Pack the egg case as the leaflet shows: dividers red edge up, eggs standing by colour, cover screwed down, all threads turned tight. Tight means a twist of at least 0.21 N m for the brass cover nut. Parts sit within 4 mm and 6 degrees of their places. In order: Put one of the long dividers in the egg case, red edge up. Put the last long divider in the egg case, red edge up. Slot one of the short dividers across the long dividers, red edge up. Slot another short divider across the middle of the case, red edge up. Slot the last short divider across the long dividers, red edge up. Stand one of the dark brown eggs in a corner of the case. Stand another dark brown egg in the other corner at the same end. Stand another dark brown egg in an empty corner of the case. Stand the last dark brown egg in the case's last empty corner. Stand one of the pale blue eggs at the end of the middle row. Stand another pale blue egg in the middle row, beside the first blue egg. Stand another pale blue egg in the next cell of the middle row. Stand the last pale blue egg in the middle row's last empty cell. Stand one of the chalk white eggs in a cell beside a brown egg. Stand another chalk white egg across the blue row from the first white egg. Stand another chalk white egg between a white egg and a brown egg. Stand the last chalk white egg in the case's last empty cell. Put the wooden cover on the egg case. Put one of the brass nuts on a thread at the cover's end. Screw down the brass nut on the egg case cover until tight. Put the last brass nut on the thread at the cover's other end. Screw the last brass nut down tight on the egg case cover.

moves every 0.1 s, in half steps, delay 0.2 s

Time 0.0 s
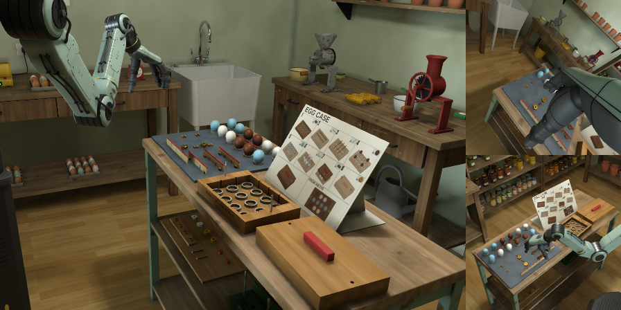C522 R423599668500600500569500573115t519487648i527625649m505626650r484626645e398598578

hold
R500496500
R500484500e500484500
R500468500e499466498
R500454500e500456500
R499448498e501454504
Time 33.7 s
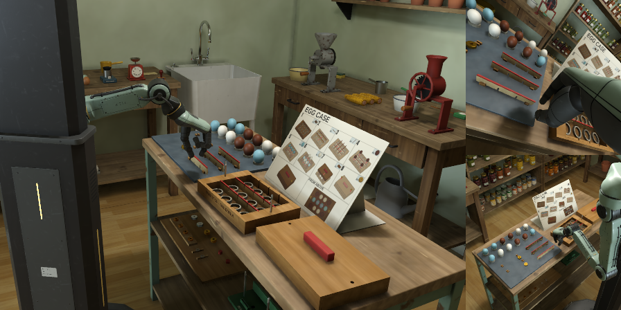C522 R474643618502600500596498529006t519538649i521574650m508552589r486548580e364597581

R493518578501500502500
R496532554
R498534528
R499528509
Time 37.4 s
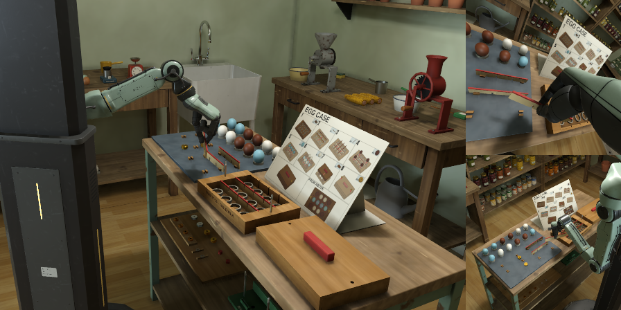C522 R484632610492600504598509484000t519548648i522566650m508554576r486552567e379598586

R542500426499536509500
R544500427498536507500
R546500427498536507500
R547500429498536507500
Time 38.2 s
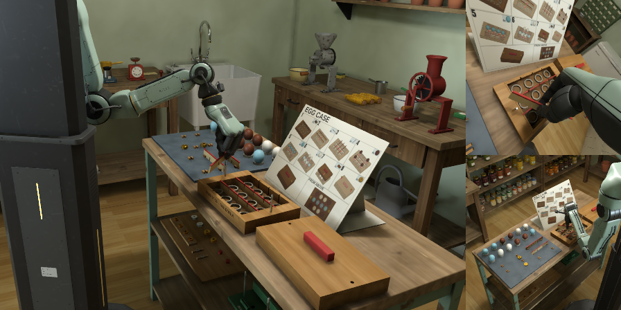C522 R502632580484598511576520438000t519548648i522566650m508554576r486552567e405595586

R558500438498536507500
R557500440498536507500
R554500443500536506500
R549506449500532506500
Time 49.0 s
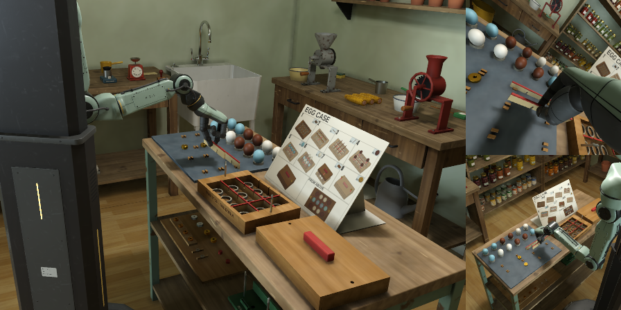C522 R490641640500600501597499525000t519546647i522563650m508552580r486549572e386598589

R554492410499524504500
R550500405499524504500m500501498r500501498
R549500403499522504500
R542500414499524504500m500502498r500502499
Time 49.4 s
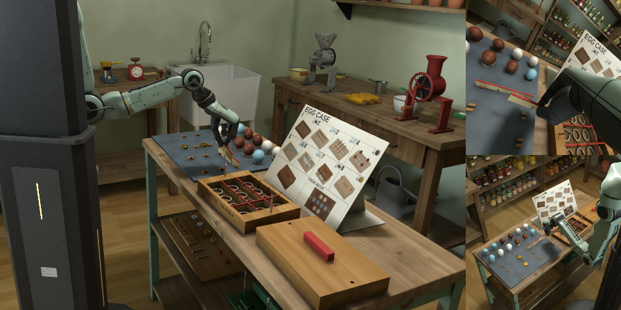C522 R501638620496600502600504508000t519546647i522563650m508552578r486550569e392598589

R534498427499528504500
R525500440498532507500
R521500452498534507500
R518500457498536507500
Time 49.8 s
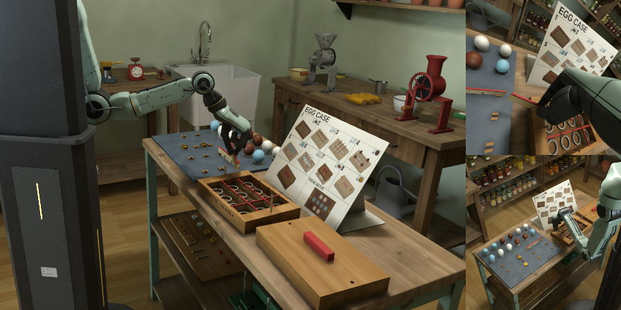C522 R508638604492600504599509487000t519546647i522563650m508554576r486552568e399597589

R517498459500536506500
R516500457500536506500
R515500455498536507500
R514500458499536509500
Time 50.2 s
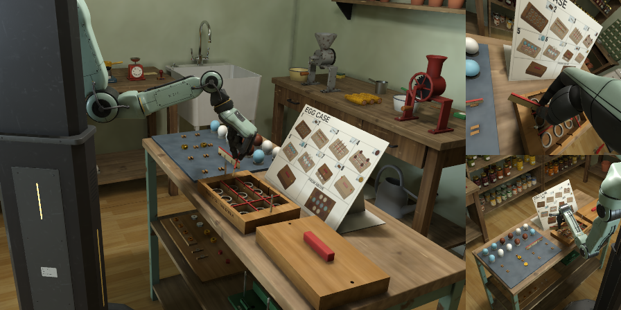C522 R512638594488599507591514461000t519546647i522563650m508554576r486552568e406595589

R514498458500536508500
R512500457500534508500
R512500457500534506500
R514498456500536506500
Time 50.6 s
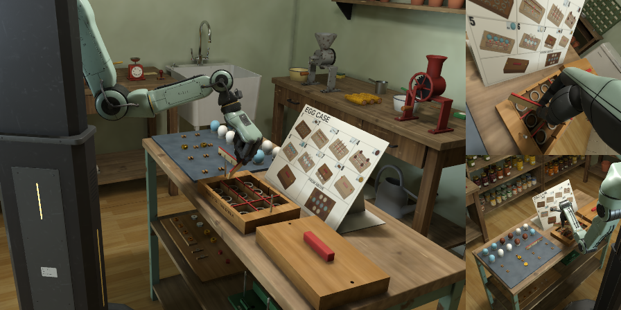C522 R514638585484598511576520438000t519546647i522563650m508554576r486552568e413593588

R514500456500536508500
R514500456499534509500
R512500457499534509500
R509500462500536506500
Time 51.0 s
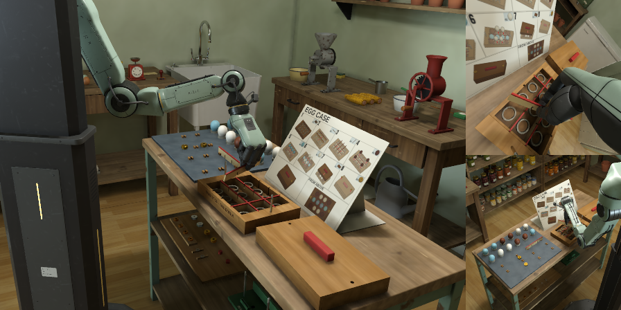C522 R517638575482597517555524420000t519546647i522563650m508554576r486552568e422589586

R509504468500536506500
R507520475500524506500
R506538479499512503500
R504544486
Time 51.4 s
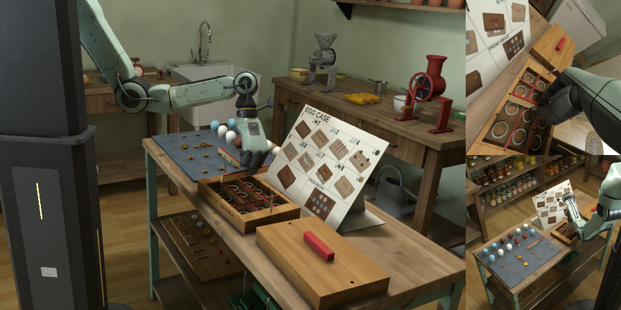C522 R519640568482596522532527409000t519546647i522563650m508554576r486552568e430585584

R502536493
R499520498
R498506501
hold
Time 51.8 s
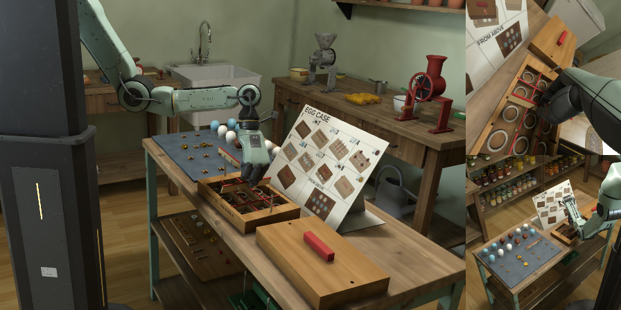C522 R520648566482596521531526408000t519546647i522563650m508554576r486552568e431585584

hold
R500506500502502499500
R500512500504506499500
R500512500
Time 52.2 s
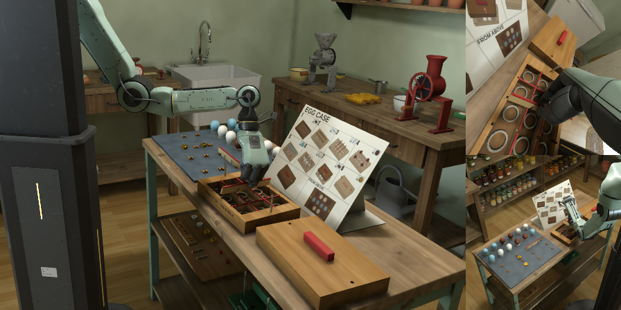C522 R520649566483596522530526408000t519546647i522563650m508554576r486552568e430585584

R502508499500502500500
R502504499498502501500
R500504500497502499500
R503502501497502497500
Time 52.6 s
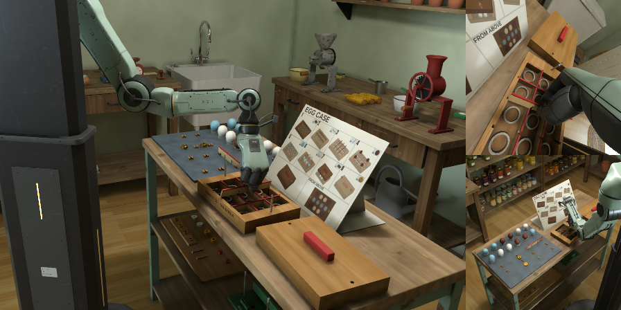C522 R520651566483596523527527408000t519546647i522563650m508554576r486552568e431585583

R503502503497502497500
R503500501497500497500
R502502499499498496500t503511497
R500502500496496495500
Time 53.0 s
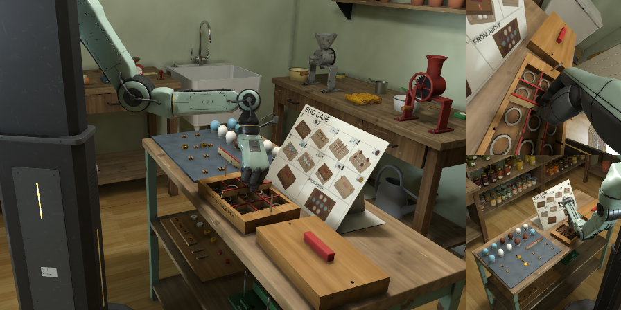C522 R521651566486597521527524407000t519546647i522563650m508554576r486552568e430585584

R499502503491496492500
R495502506484498488500
R494502508479500486500
R495504510479500488500
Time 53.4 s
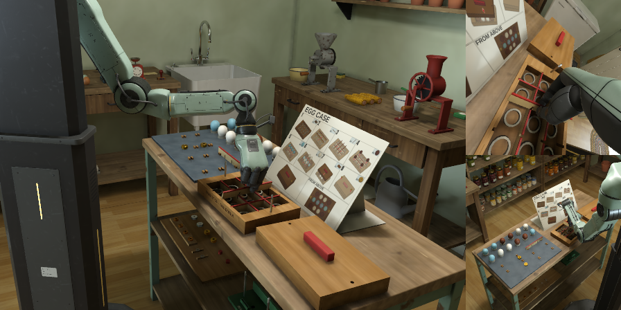C522 R520651566491599514531516406000t519546648i522563650m508554576r486552568e426587586

R495504510480500489500
R494506508482500489500
R496504508484500490500
hold
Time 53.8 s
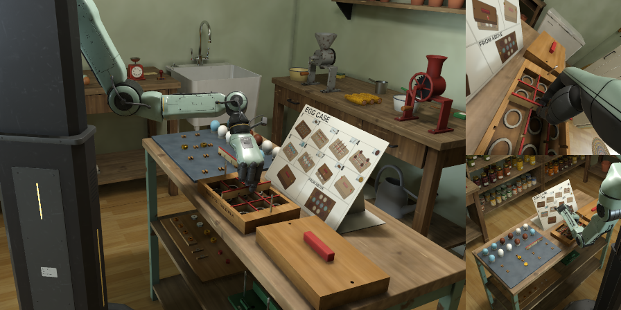C522 R520652567500600499531499405000t520546648i522564650m508554576r486552568e420590589

R498502501497500499500
hold
R500500500
hold
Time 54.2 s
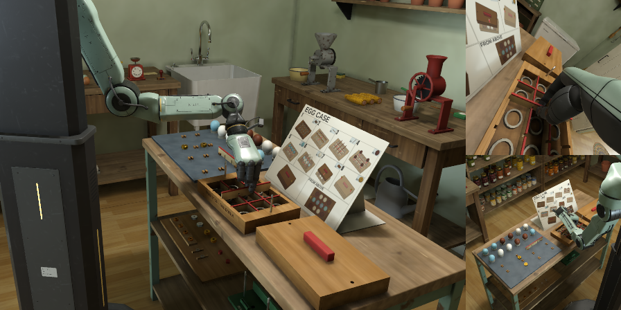C522 R519653567502600495531494405000t520546648i522564650m508554576r486552568e419591590

R501504502
R498512501499500503500
R498514501
R500512500
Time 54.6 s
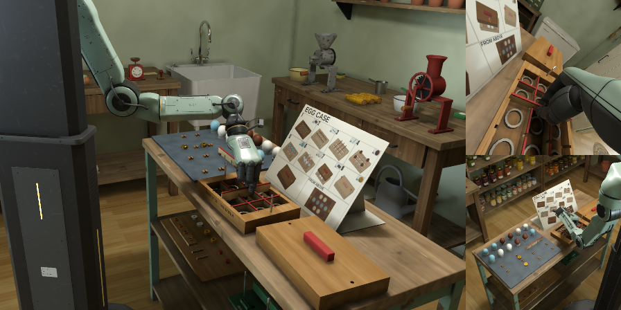C522 R519654567501600494531494405000t520546648i522564650m508554576r486552568e419590590

R500514500
R500512500
R500510500
R498508501t502509498i502491497
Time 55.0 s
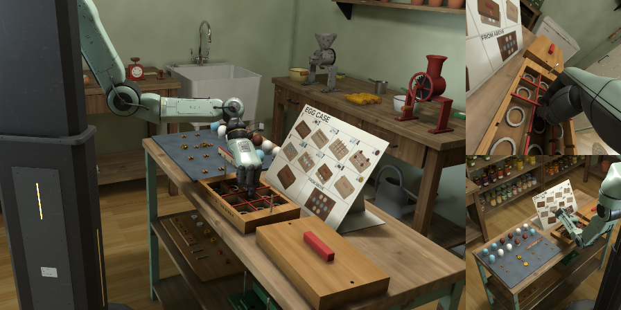C522 R519657567501600494531494405000t520546648i522564650m508554576r486552568e420590590

Rt501503499i501497499
Rt500499500i500501500
hold
Rt500499500
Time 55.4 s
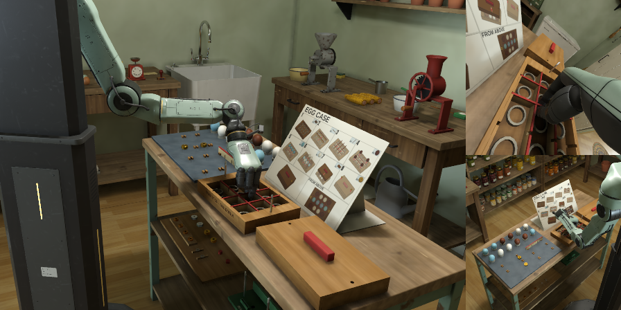C522 R519658568501600494531494405000t520545648i523565650m508554576r486552568e420590590

Rt500499500i500501500
Rt500497500i499503500
Rt500494500i499508499m500498503r500498503
R500492500m500500505r500497507
R500472500i499505500m500499509r500497508
R498452507t500499501m500499508r500498508
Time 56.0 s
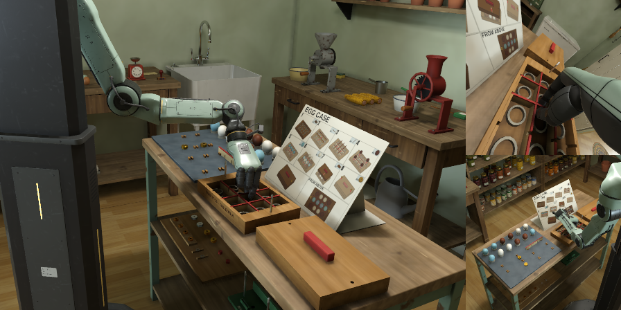C522 R519658568501600494531494405002t519540648i522570650m508553577r486551569e420590590

R495438525m500501505
R493438538500494500500m500500503r500500503
R493462538500480500500m500500503
R491486538501468502500m500499503r500500501
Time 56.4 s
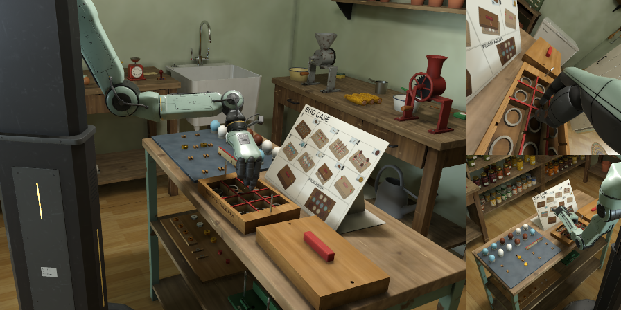C522 R519646571502600494532494405006t519538649i521573650m508553586r486548578e418591591

R488498548501464502500
R487498560501466502500
R487500567503466501500
R485500567503464501500
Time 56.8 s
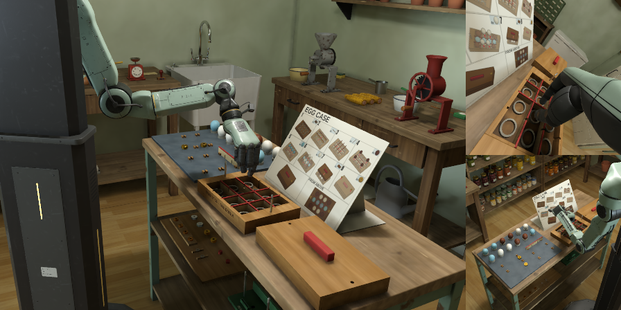C522 R516643581502600495553494416006t519538649i521573650m508552589r486548579e410594592

R485500567501464502500
R485500567503466501500
R485500567503466501500m500500501
R485502565503464501500
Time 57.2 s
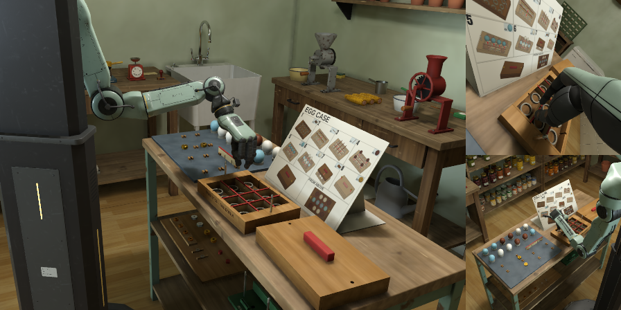C522 R514643597502600495574495433006t519538649i521573650m508552589r486548579e404595593

R485502567503464501500
R485500567503466501500
R487500567503466501500
R487500567503464501500
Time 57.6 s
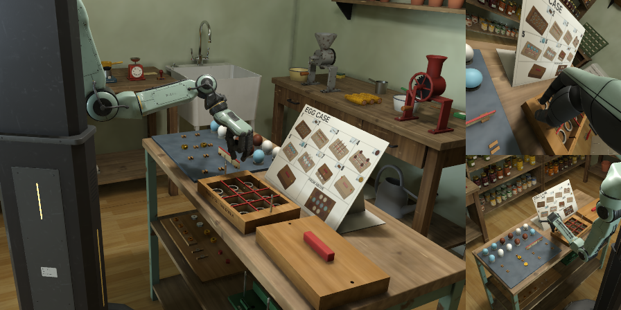C522 R510643612502600497589497455005t519538649i521573650m508552590r486548579e399596593

R485500567503464501500
R485500567503466501500
R485500567503466501500
R487500567503464501500
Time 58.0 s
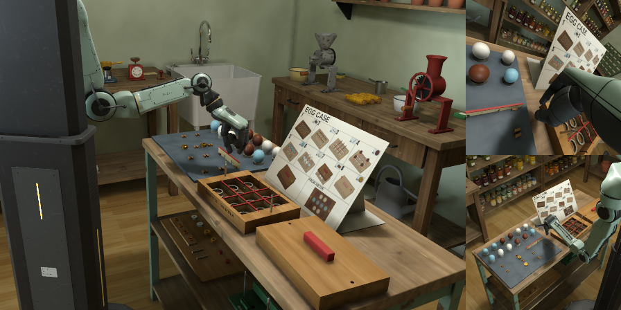C522 R507643627502600498598498481005t519538649i521573650m508552590r486548579e398597594

R488500569503464501500
R489500564503466501500
R491500551503466501500
R492506540503468501500
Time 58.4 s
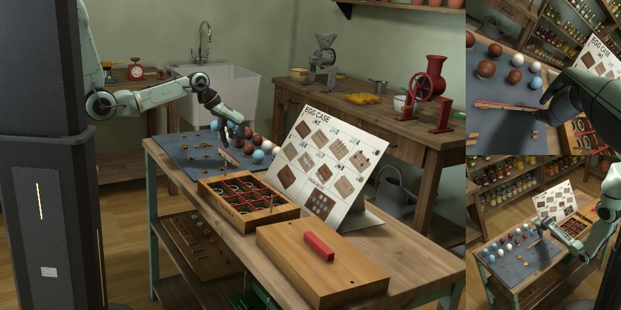C522 R504643642501600499600499508005t519538649i521573650m508552590r486548579e399596596

R492520536503480501500
R493532531503492501500
R496534520
R499528509500498500500
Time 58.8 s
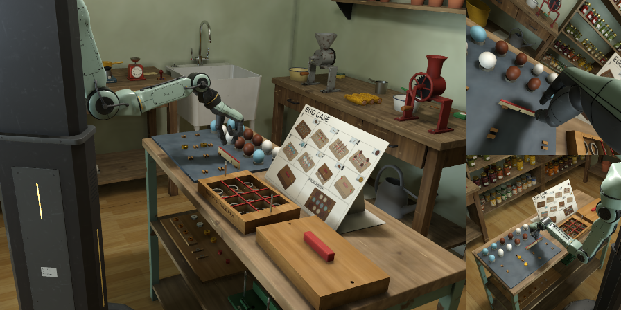C522 R502646651500600500596500527005t519538649i521573650m508552590r486548579e400596597

hold
R499502498
R499500498
hold
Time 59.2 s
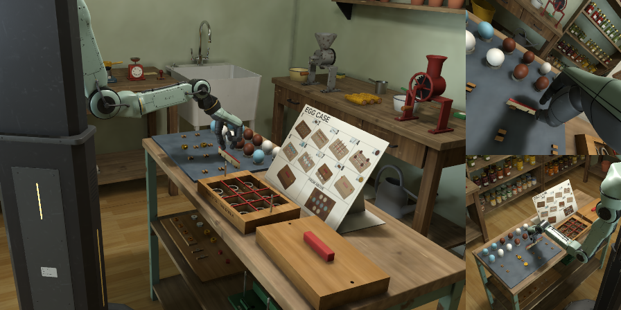C522 R502651653500600500596500528005t519538649i521573650m508552590r486548579e400596597

R500504500
R499518496
R498530494
R499530496
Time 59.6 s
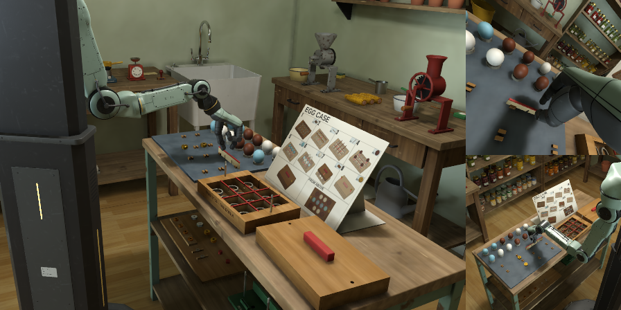C522 R502652653500600500596500528005t519538649i521573650m508552590r486548579e400596597

R499524498t500504499i500498500
R499514498t500507499i500496500
R500508500
Rt500504500i500496500
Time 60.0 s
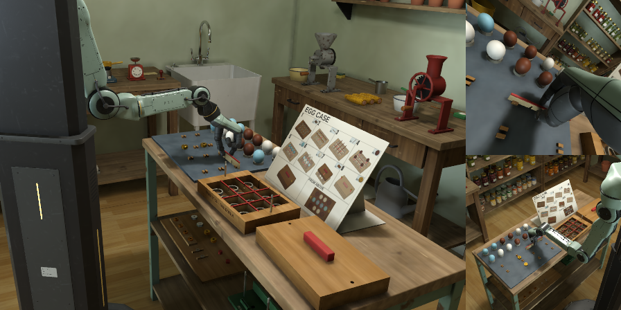C522 R502658652500600500596500528003t519540649i521572650m508552590r486548579e399596597

Rt500503500i500496500
Rt500503500i501496500
Rt500503500i501495500
Rt500499500i500499500
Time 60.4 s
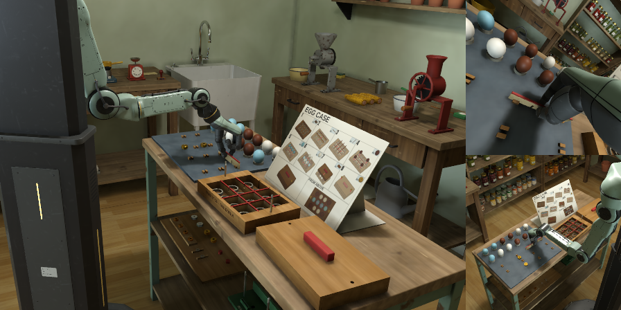C522 R502658652500600500596500528000t519546648i522568650m508552590r486548579e399596597

Rt501505498i501494498m500500498r500500499
R498494501t501511496i501489495m500499496r500500496
R498472501t501514495i502487495
R501446496m500500496r500500496
